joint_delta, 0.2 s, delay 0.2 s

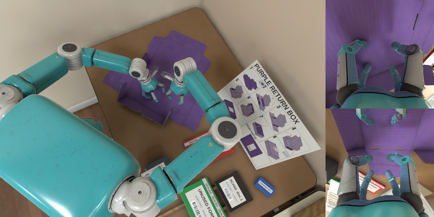R joints 80 42 -76 87 -85 88 -76, 470 -155 127, -16 0 -99, 71 -69 -12, 44, tips 0 -29 123, 28 0 123, 0 29 123, -29 0 123. L joints 67 21 -73 79 -104 60 23, 461 -38 27, 2 -41 -91, 72 -63 30, 68, tips 0 42 123, 42 0 123, 0 -40 123, -41 0 123. Torso joints 411. Base. Camera 122 -297 1018, 28 18 -94, 53 -85 -1

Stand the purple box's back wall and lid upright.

R528420492292425443384499t500500500i500500500m500500500r500500500 L486496497487505490482522t500500500i507500502m500478500r500500500 B500500500
